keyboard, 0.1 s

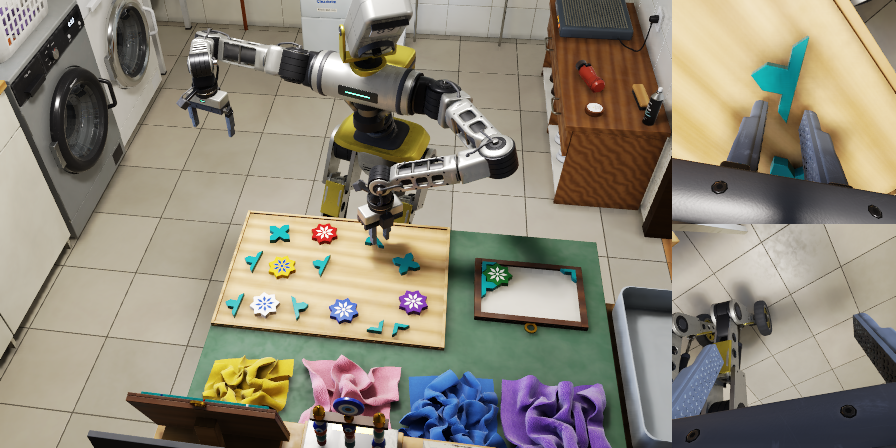R -393 1219 1565, 0 100 0, -91 0 42, 110. L 73 1366 1256, 0 100 0, 90 0 44, 28. Base. Camera 1413, -2 72 69, 100 3 0

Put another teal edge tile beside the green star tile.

L> f5
